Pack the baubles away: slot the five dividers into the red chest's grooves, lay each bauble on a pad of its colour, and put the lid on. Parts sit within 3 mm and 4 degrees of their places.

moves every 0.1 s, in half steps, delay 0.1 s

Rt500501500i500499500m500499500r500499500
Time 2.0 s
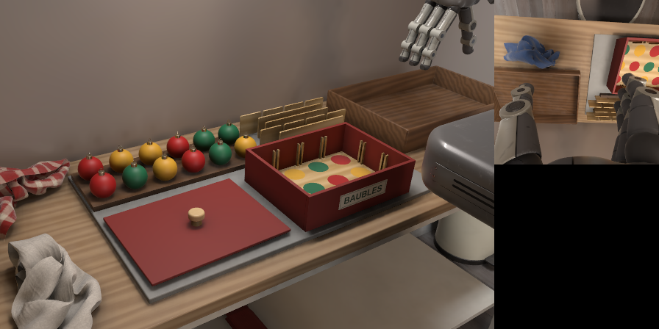C529 R614587542500600500416500446152t500408676i530590678m500590678r470590678e612463459

R501500503500504500500t500509500i500491500m500491500r500491500
R499502509500508500500t500512500i500488500m500488500r500488500
R497504517499518502500t500511499i500489499m500489499r500489499
R496506526499528502500t500508499i500490499m500490499r500490499
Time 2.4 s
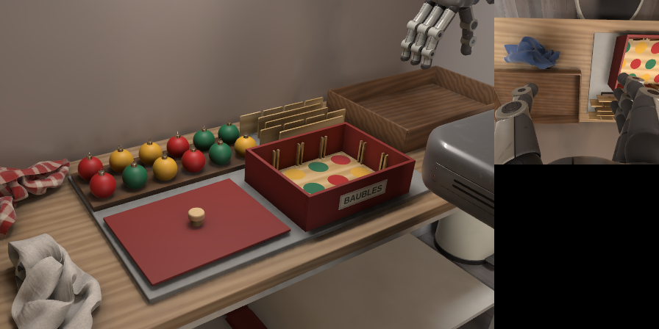C529 R614587543500600500413500451139t500417677i530580679m500580679r470580679e612463460

R498508534499534502500t500507500i500489500m500489500r500489500
R497510536499536502500t500507500i500488500m500488500r500488500
R496510537501536503500t500507500i500488500m500488500r500488500
R496508537501536503500t500507499i500488500m500488500r500488500
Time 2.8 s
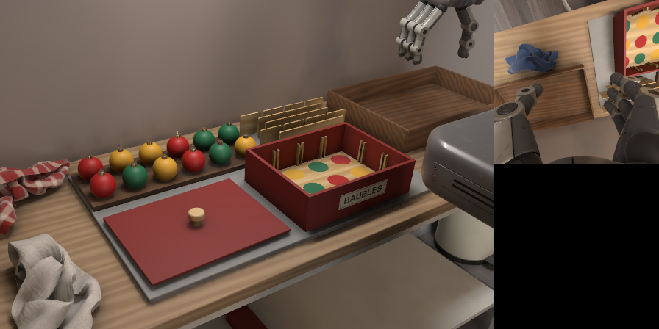C529 R613589550498600499403498475118t500426676i530567678m500567678r470567678e611467466

R497508536501538503500t500508499i500488500m500488500r500488500
R497508536501538503500t500508499i500488500m500488500r500488500
R497508536501536503500t500509500i500488500m500488500r500488500
R497510536502536501500t500510500i500488500m500488500r500488500
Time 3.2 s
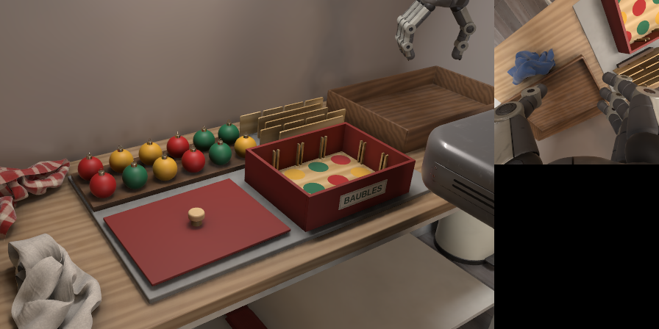C529 R613591558496600500400496504095t500434676i530552678m500552678r470552678e610471473

R496510537502538501500t500511500i500488500m500488500r500488500
R497508536501538503500t500511500i500488500m500488500r500488500
R497508536501536503500t500511500i500488500m500488500r500488500
R496508535502536501500t500512500i500488500m500488500r500488500
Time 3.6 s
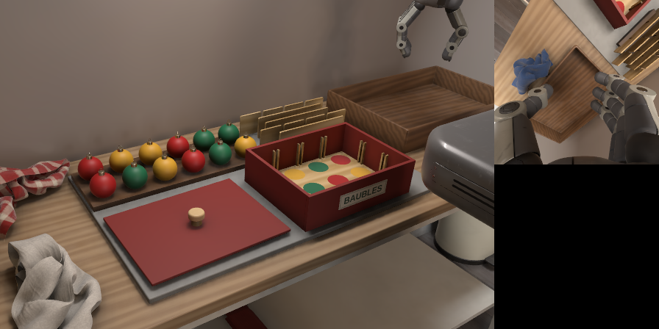C529 R612593567495600501406495533070t500445676i530539678m500539678r470539678e608475479

R496510535503538502500t500512500i500488500m500488500r500488500
R496510535503538502500t500512500i500488500m500488500r500488500
R497512536501536503500t500512500i500488500m500488500r500488500
R496512537501536503500t500512500i500489500m500489500r500489500
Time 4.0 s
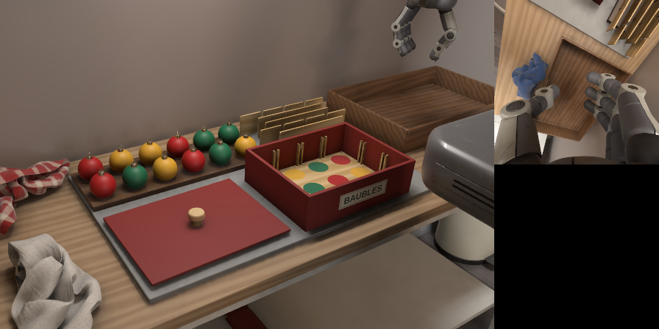C529 R611595575494600504420493559043t500458676i530524678m500524678r470524678e606480484

R496514537503538502500t500512500i500495500m500495500r500495500
R497514536504538500500t500512500i500496500m500496500r500496500
R497516533502536501500t500512500
R496516535502536501500t500512500i500498500m500498500r500498500
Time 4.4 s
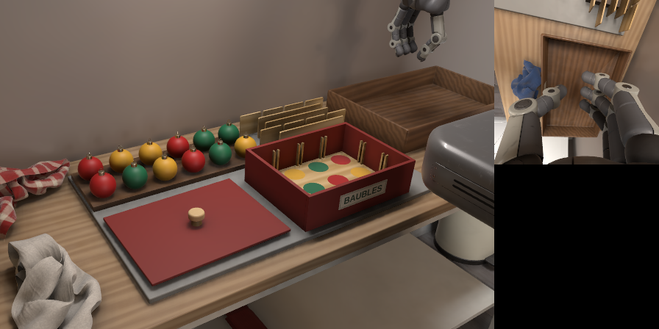C529 R610598583495600507440491580022t500472676i530517678m500517678r470517678e603486489

R496520537504538500500t500503499i500497499m500497499r500497499
R496522537504538500500t500510496i500493498m500493498r500493498
R496526535503536502500t500502500i500499500m500499500r500499500
R497530533503534502500t500510498i500496499m500496499r500496499
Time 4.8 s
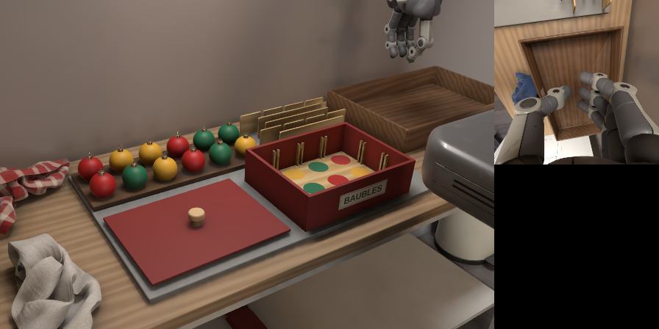C529 R609603591496599510466490593008t500481674i530512677m500512677r470512677e600492495

R497534528503530499500t500499502i500503501m500503501r500503501
R497538521503524499500t500501500i500500499m500500499r500500499
R496536514503516499500t500498502i500503501m500503501r500503501
R500528507
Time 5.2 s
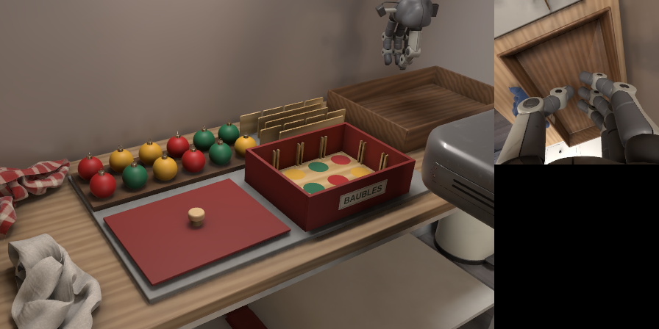C529 R609611597498599512486488598006t500483675i530513677m500513677r470513677e597500500

R501516503502502501500
hold
R501500498500500500500
hold
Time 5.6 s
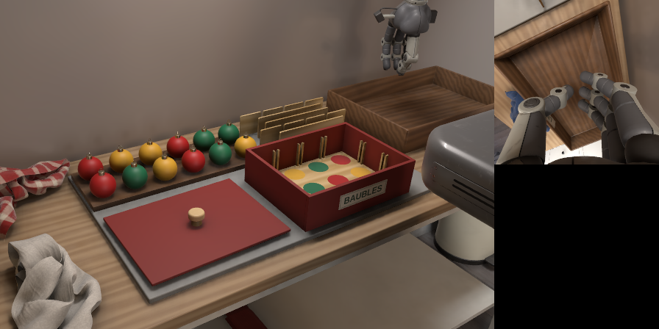C529 R609614597498599512488488599008t500483676i530514678m500514678r470514678e596503501

hold
B500500504
B500500516
B500500532
R494498499 B500500546
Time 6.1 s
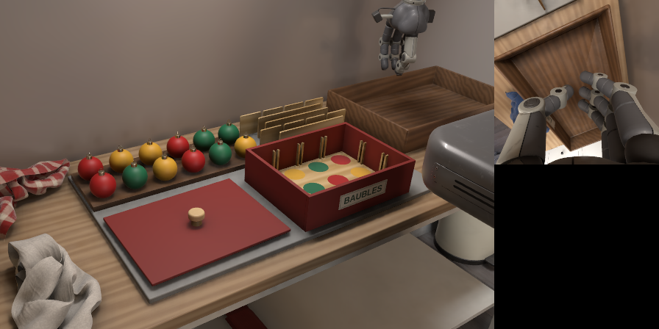C529 R605614597498599512486488598008t500483676i530514678m500514678r470514678e595503500

B500500556
R497500500 B500500564
B500500568
R498500499 B500500569
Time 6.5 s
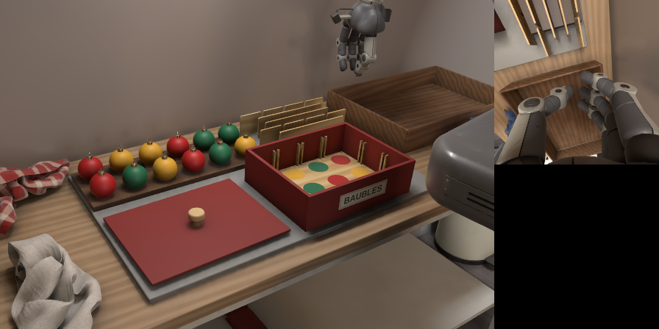C529 R573614592496599512470488595008t500483676i530514678m500514678r470514678e579503495

B500500565
B500500558
B500500548
R501500502 B500500535
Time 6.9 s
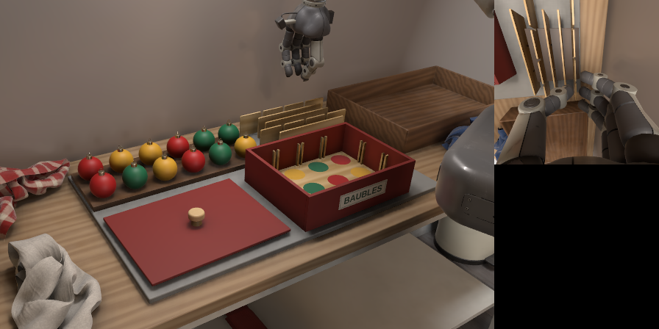C529 R536614579494599511452488587008t500483676i530514678m500514678r470514678e562503485

R504500502 B500500521
hold
R504500502
hold
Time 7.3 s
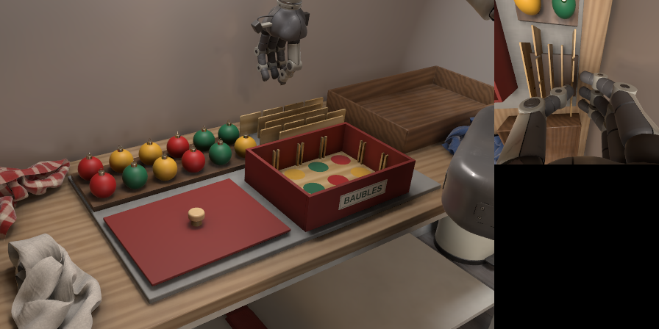C529 R524614572494599510446488583008t500483676i530514678m500514678r470514678e556503480

hold
hold
R501512502496500498500
R501526504491500494500
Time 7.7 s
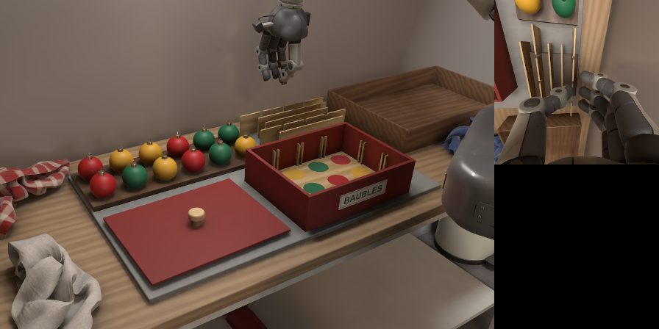C529 R525614573493599510446488583008t500483676i530514678m500514678r470514678e556503480

R499546506483502489500
R500558507480502487500
R502560506482500488500
R501552504487500492500
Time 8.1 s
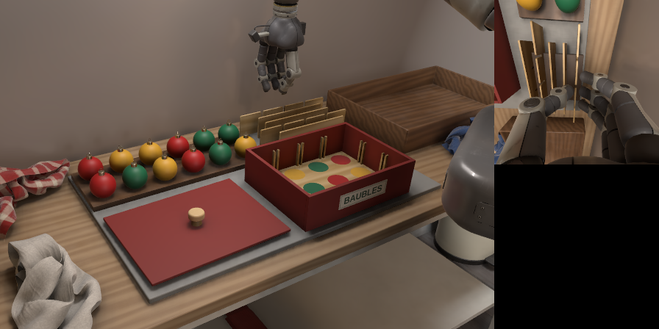C529 R525623574501600499446501584008t500483676i530514678m500514678r470514678e555517487

R498540501492500495500
R500532500
R500524500
R500516500
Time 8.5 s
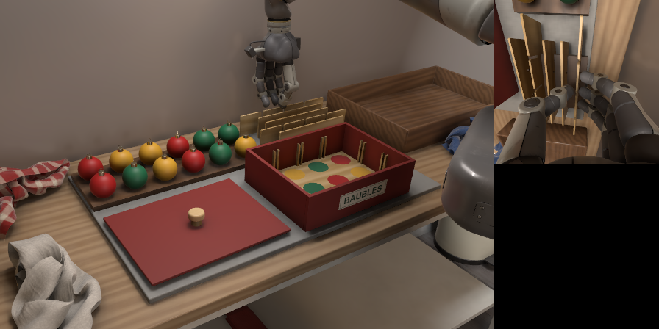C529 R525633574506600492446510584008t500483676i530514678m500514678r470514678e555531492

R500510500
hold
hold
hold
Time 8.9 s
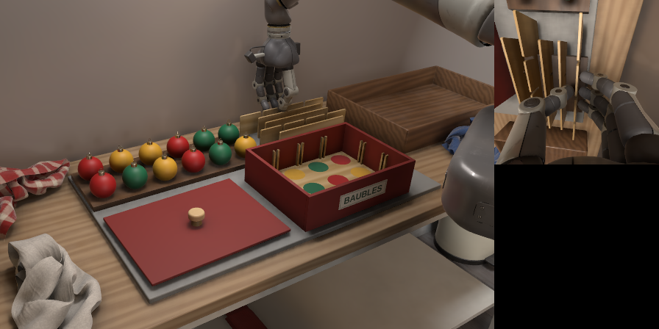C529 R525635574505600492446509584008t500483676i530514678m500514678r470514678e555532493

hold
Rt500505500i500496500m500496500r500496500
Rt500506500i500495500m500495500r500495500
Ri500495500m500495500r500495500
Rt500506500i500495500m500495500r500495500
Rt500510496i500495498m500495498r500496498
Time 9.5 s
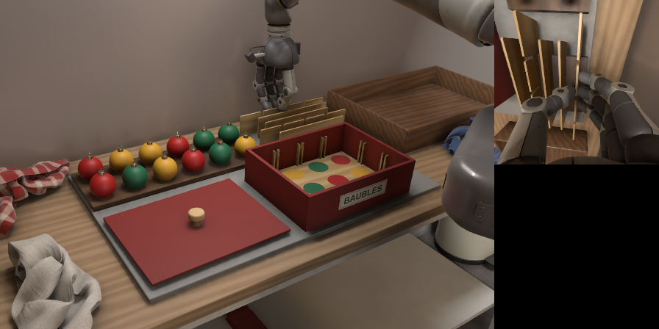C529 R525635574505600492446509584001t500486677i530511678m500511678r470511678e555532493

Rt500519489i500491495m500491495r500491495
Rt500527484i500487493m500487493r500487493
Rt500525485
R500498500501500502500t500525487i500485494m500485494r500485494
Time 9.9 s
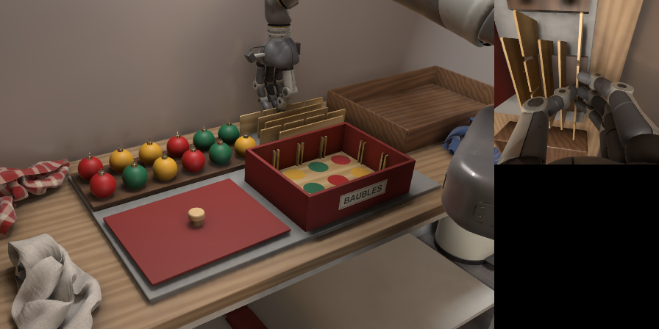C529 R525635574505600492446509584000t500490675i530510678m500510678r470510678e555532493

R500498500504500502500t500524487
R502496499508500505500t500521489
R502500496514500510500i500494497m500486494r500494497
R502492496520500513500t500518490i500493497r500494497
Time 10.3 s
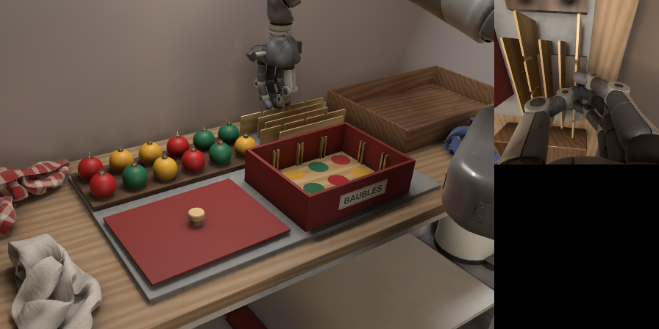C529 R525634574502600497446504584000t500495673i530502675m500510678r470502675e554528491

R503470493519500511500m500485493
R499444496515500509500
R502418499509500506500
R502406496
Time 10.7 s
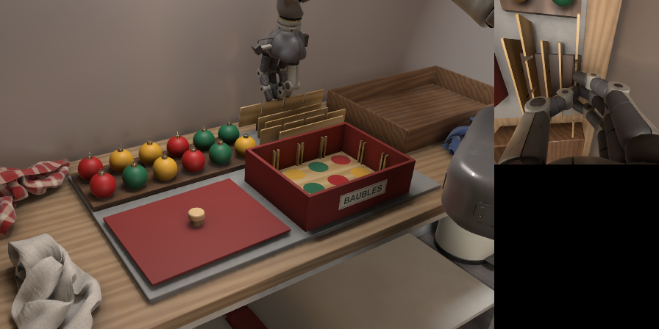C529 R525626573494599510446488584000t500495673i530502675m500512679r470502675e556511485

R505410475
R508428447
R515454421498500501500
R520480406
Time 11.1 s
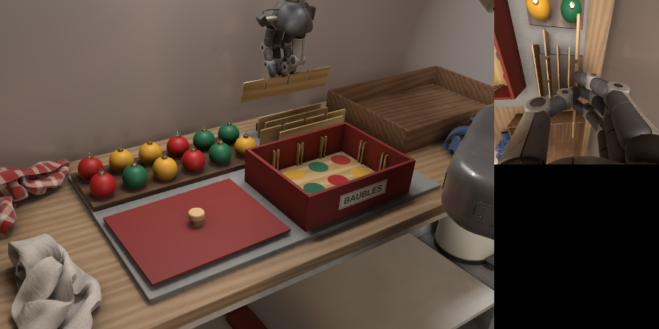C529 R527608566493599511446487583000t500495673i530502675m500512679r470502675e559496476

R521494400497502499500t500518489
R520500399497502499500
R522500398497500502500
R522500398e520452442
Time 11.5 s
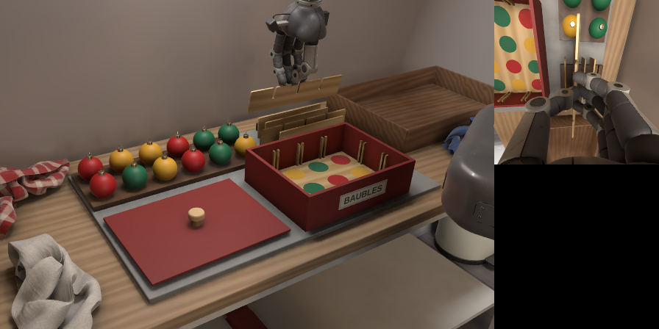C529 R532607543492599510447487584000t500495673i530502675m500512679r470502675e563480463

R522500398
R520500399497502499500
R520502406
R520506413497500502500
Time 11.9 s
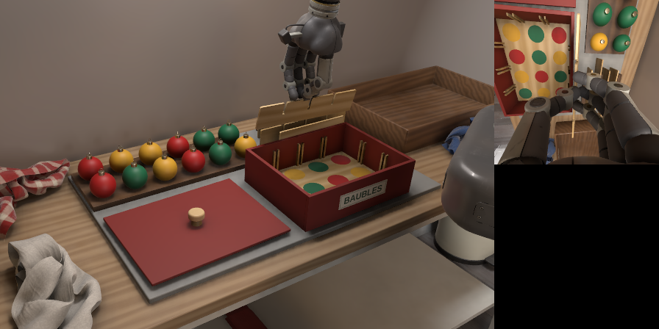C529 R536606521490599509448487584000t500495673i530502675m500512679r470502675e568470450

R515510428
R511512447
R506516470
R503516486
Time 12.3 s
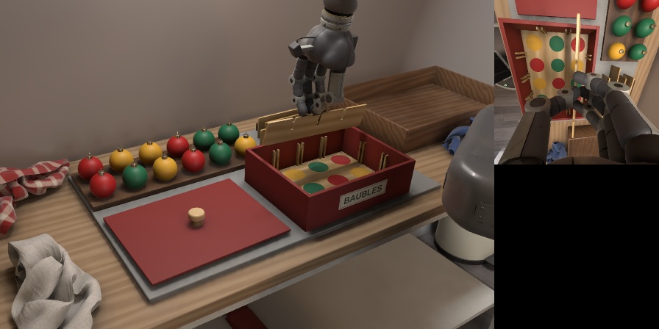C529 R540609506489599508448487584000t500495673i530502675m500512679r470502675e573465442

hold
R502502499
hold
R500500500
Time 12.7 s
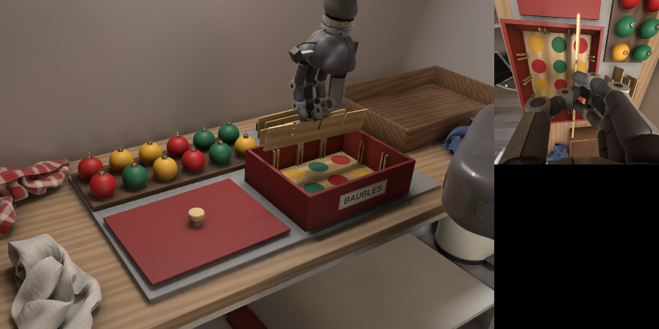C529 R540610505489599508448488584000t500495673i530502675m500512679r470502675e573465443

hold
R501502502496500498500
R502504503491500494500
R502506506487498492500
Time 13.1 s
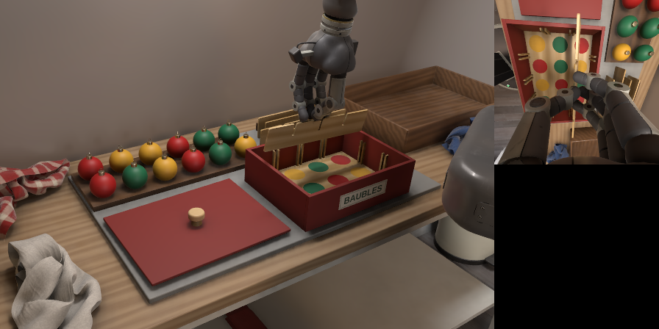C529 R540611505491599506448490585000t500495673i530502675m500512679r470502675e572466443

R502506506485498491500
R503506505488500493500
R502504503494500494500
hold
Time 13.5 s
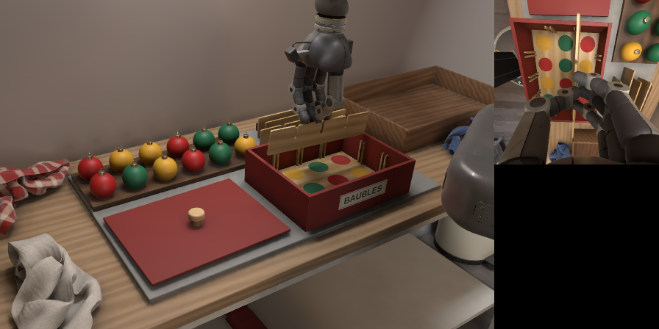C529 R541612506497600496447501585000t500495673i530502675m500512679r470502675e568469447

hold
hold
R502508499498500501500
R503516501
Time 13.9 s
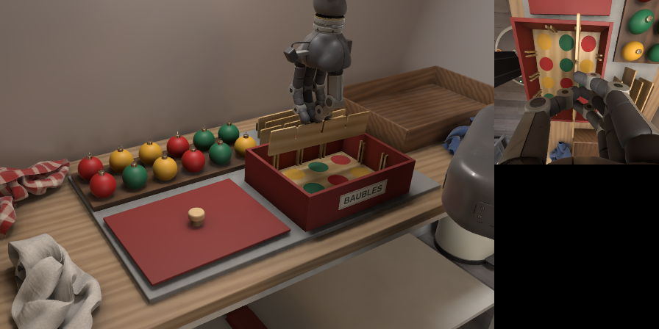C529 R541612506497600496447502585000t500495673i530502675m500512679r470502675e567470448

R502518503
R502518503
R504514502
R506512501
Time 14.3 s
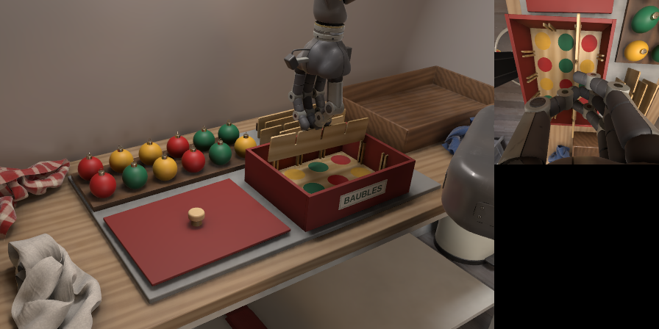C529 R541617507497600495447503585000t500495673i530502675m500512679r470502675e566471450

R504514502502498499500
R500518500503498498500
R496526498504500495500
R497538495504500495500
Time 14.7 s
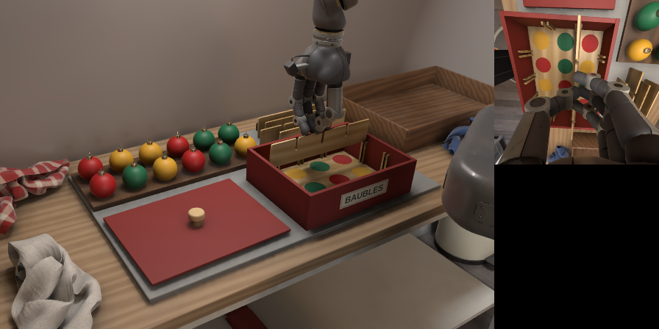C529 R541619507499600497446502584000t500495673i530502675m500512679r470502674e564473451

R497556495
R497578495498500497500
R496504505500500500500i500494498
R494504509500500500500
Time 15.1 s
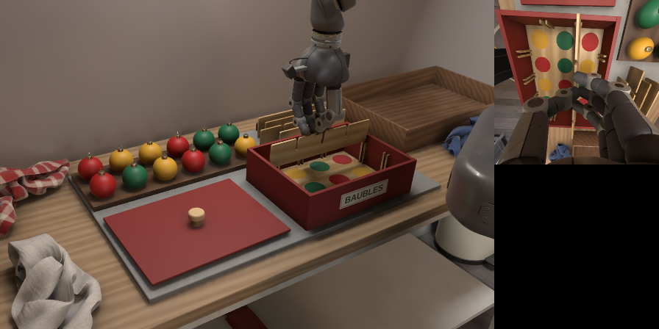C529 R541620506500600498447502585000t500494671i530502674m500511678r470502673e562474451

hold
hold
hold
hold
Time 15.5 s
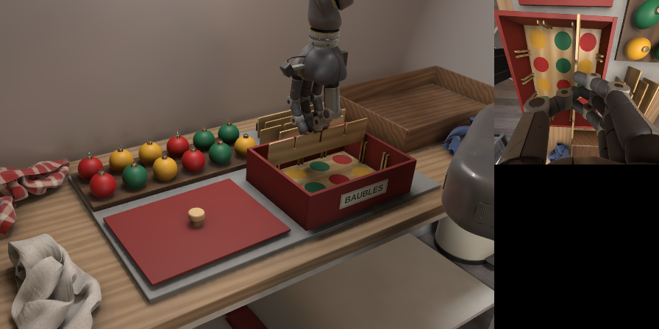C529 R541619508500600499447501585000t500495672i530502675m500511679r470502674e562474450

R500506500
R501502497t500518490m500485493
hold
R500502500
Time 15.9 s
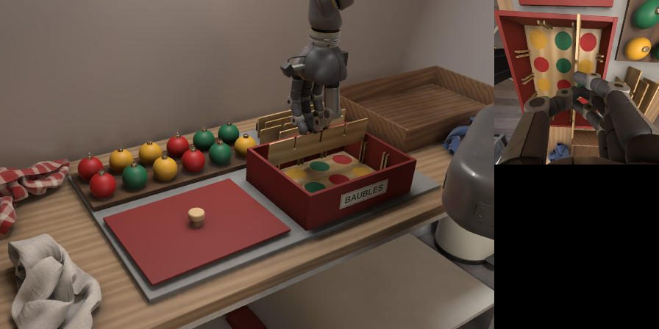C529 R541619508500600499447501585000t500495672i530502675m500512679r470502675e562473450

R498502501
R498502504
Rm500484493
R499502503t500519490
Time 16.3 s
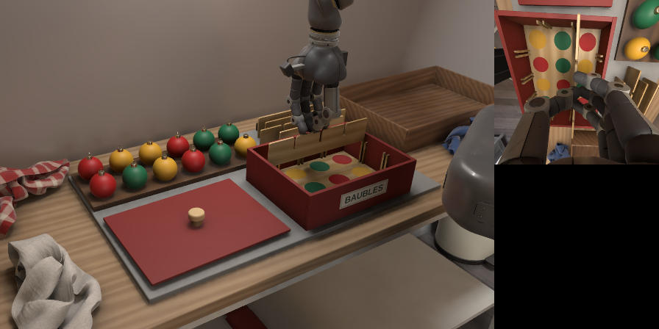C529 R540619508500600499447501585000t500495672i530502675m500512679r470502675e562473450

R498502501
hold
Rm500483493
hold
R500500500r500493497
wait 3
